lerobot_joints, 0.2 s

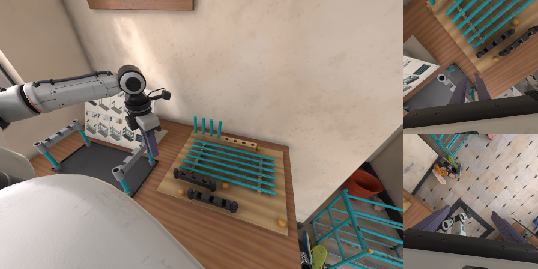R joints 29 107 -17 123 -70 93 -118, 300 -420 266, 0 0 -100, -57 -82 0, 128. L joints 110 95 -108 119 89 -92 15, 326 448 164, 0 0 -100, -16 -99 0, 25. Torso joints 395. Base. Head 40 40. Camera 135 55 574, 59 49 -64, 64 -77 0
{"right_j1.pos": 29.5, "right_j2.pos": 107.2, "right_j3.pos": -17.1, "right_j4.pos": 123.3, "right_j5.pos": -70.1, "right_j6.pos": 92.6, "right_j7.pos": -118.3, "right_grip.pos": 100, "left_j1.pos": 109.7, "left_j2.pos": 95.2, "left_j3.pos": -107.9, "left_j4.pos": 119.0, "left_j5.pos": 89.2, "left_j6.pos": -92.2, "left_j7.pos": 14.8, "left_grip.pos": 19, "t1.pos": 394.9, "forward.pos": 0.0, "left.pos": 0.0, "turn_left.pos": 0.0, "pan.pos": 40.0, "tilt.pos": 39.9}

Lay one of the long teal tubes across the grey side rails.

{"right_j1.pos": 29.5, "right_j2.pos": 107.2, "right_j3.pos": -17.1, "right_j4.pos": 123.3, "right_j5.pos": -70.1, "right_j6.pos": 92.6, "right_j7.pos": -118.3, "right_grip.pos": 100, "left_j1.pos": 107.4, "left_j2.pos": 89.7, "left_j3.pos": -109.3, "left_j4.pos": 118.1, "left_j5.pos": 89.1, "left_j6.pos": -88.0, "left_j7.pos": 10.1, "left_grip.pos": 19, "t1.pos": 394.9, "forward.pos": 0.0, "left.pos": 0.0, "turn_left.pos": 0.0, "pan.pos": 39.9, "tilt.pos": 39.9}
